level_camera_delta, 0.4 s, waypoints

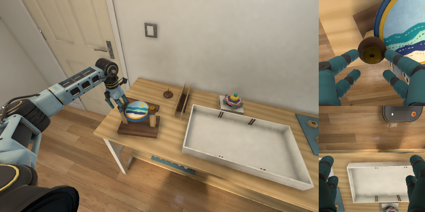R 426 311 36, 0 100 0, -94 0 34, 112, tips 19 -66 131, 19 66 131, -19 66 131, -19 -66 131. L -211 501 486, 0 100 0, 86 0 -51, 37, tips 19 27 131, 19 -27 131, -19 -27 131, -19 27 131. Base. Head 20 46. Camera 681, 0 72 70, 100 0 0

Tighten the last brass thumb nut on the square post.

R500500500 L518500500500379500499t500500500i500499500m500500499r500500500 B500500500 E500500
